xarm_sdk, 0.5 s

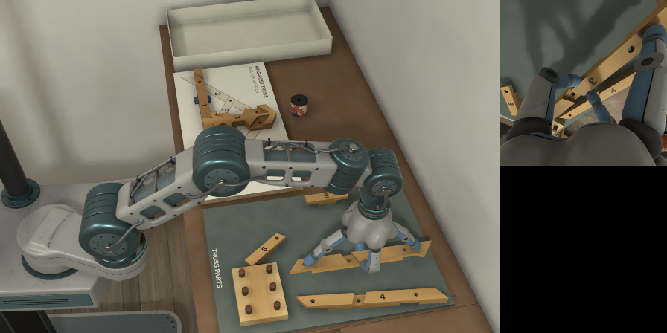R 718 -50 74, 0 0 -100, 13 -99 0, 20, tips 0 -20 155, 117 0 144, 0 19 155, -117 0 143. Base. Camera 472 -750 1115, 1 68 -73, 100 -3 -2
arm.set_servo_cartesian([717.7, -50.1, 74.5, 179.9, -0.1, 7.3])
arm.set_gripper_position(105)
arm.move_thumb(0.0, -20.1, 154.8)
arm.move_index(116.8, 0.0, 144.2)
arm.move_middle(0.0, 18.8, 154.8)
arm.move_ring(-117.2, 0.0, 143.4)
base.move(0.0, 0.0, 0.0)

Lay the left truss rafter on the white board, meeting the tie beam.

arm.set_servo_cartesian([677.5, 30.3, 90.2, 180.0, 0.1, 25.0])
arm.set_gripper_position(27)
arm.move_thumb(0.0, -3.6, 146.9)
arm.move_index(110.7, 0.0, 148.6)
arm.move_middle(0.0, -7.1, 138.7)
arm.move_ring(-110.4, 0.0, 148.3)
